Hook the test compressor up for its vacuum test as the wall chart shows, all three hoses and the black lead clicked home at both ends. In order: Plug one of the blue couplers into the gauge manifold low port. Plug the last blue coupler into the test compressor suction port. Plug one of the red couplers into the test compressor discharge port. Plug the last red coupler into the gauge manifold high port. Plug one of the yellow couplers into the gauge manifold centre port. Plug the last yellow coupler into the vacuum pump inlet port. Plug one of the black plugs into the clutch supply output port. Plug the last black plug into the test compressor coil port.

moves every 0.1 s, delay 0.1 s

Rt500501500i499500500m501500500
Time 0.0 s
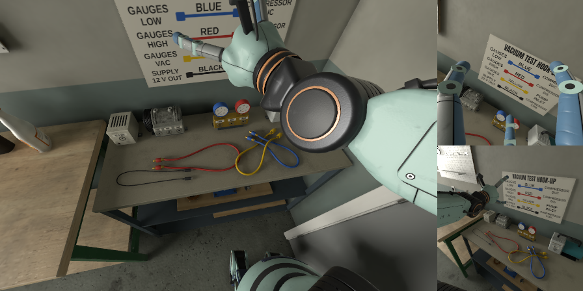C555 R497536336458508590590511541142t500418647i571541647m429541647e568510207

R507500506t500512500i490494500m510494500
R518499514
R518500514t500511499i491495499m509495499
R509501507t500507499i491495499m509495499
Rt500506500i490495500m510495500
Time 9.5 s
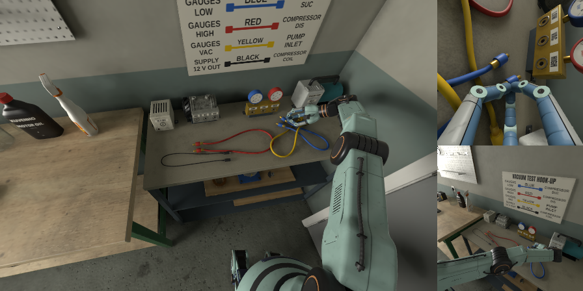C555 R590663407432565534509461592000t500494644i507505645m493505645e592607310

Rt500494503
R500499500t500496502
hold
Rt500499500
Rt500500499
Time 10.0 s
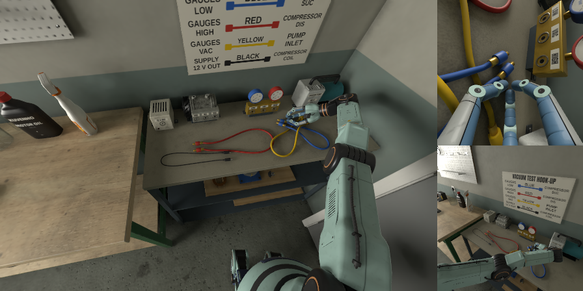C555 R590662407432565534509461592007t500487647i510506646m490506646e592611310

Rt500501499
hold
hold
R501497499e502490502
R503493498e502475502
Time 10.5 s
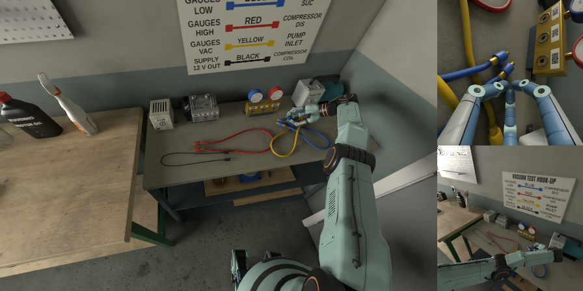C555 R590662407432565534509461592007t500488646i510506646m490506646e592609310

R505488495500501500500
R506485493t500494500i506503500m494503500
R507487486499503500500t500491500i508505500m492505500
R507489481499505500500
R506491481500505500500
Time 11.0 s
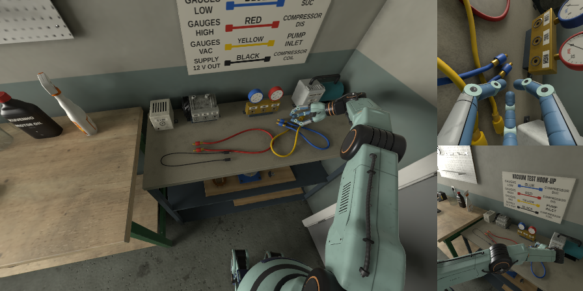C555 R594655401433564537514461591021t500481646i516509646m484509646e593584308

R504495486500504500500
R502498493
R501500498499500500500
hold
hold
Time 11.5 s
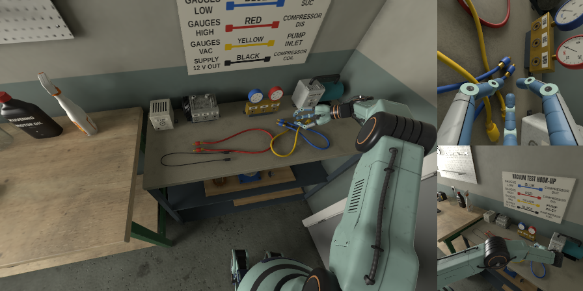C555 R595654397434564539517462591025t500479646i518511646m482511646e594577306

R499500499 B501499500
R497500497 B502498500
R496500496 B505496500
R494500494 B507494500
R492501492 B509493500
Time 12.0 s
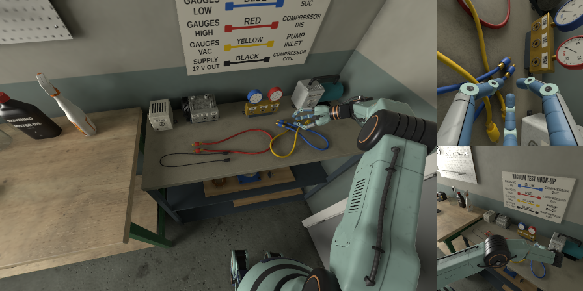C555 R593654395434564540517462591025t500479646i518511646m482511646e593573306

R491500491 B510492500
R491500490 B511491500
R491500491 B510491500
R492501491 B509492500
R493500492 B508494500
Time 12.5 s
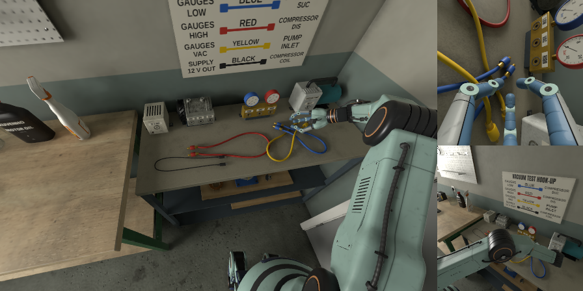C555 R588654390434564540517462591025t500479646i518511646m482511646e590566304

R495499494 B506495500
R497499498 B504497500
R499500499
hold
hold
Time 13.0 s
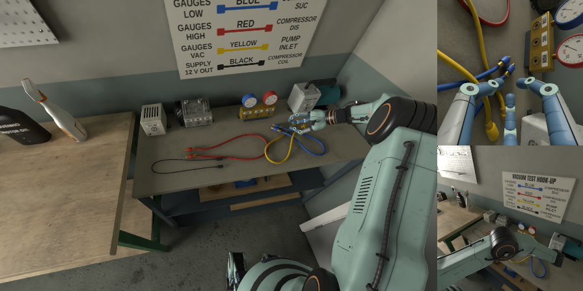C555 R587654389434564539517462591025t500479646i518511646m482511646e590564304

hold
hold
R497502502t500505500i496497500m504497500
R493504504
R490505506
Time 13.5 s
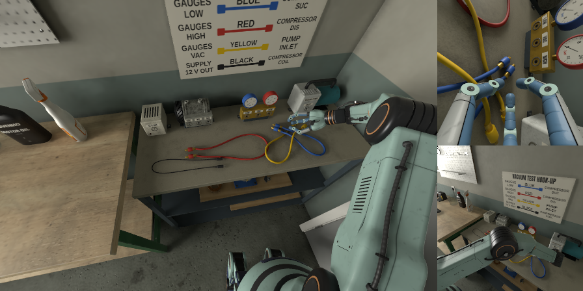C555 R585655390434564539517462591019t500483646i516509647m484509647e589565305

R488506507t500505500i496497500m504497500
R487507507t500504500i496498500m504498500
R488508507t500502499i497498498m503498498
R492508505t500511495i486492492m514492492
R495508503t500504498i494497497m506497497
